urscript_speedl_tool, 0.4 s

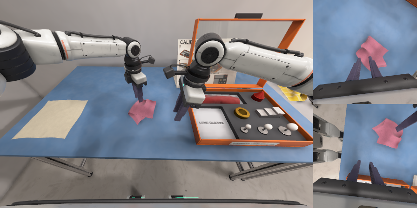R 88 354 262, -14 99 0, 2 0 100, 34. L -96 404 412, 0 100 0, 57 0 -82, 30. Base. Head 0 48. Camera 476, 0 74 67, 100 0 0

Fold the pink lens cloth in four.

speedl(in_tool([0.000, 0.000, 0.000, 0.00, 0.00, 0.00]), a=5) # right
rq_move(188) # right
speedl(in_tool([-0.030, 0.031, -0.014, -0.01, -0.01, -0.68]), a=5) # left
rq_move(196) # left
set_base([0.000, 0.000, 0.000])
set_head([0.00, 0.00])
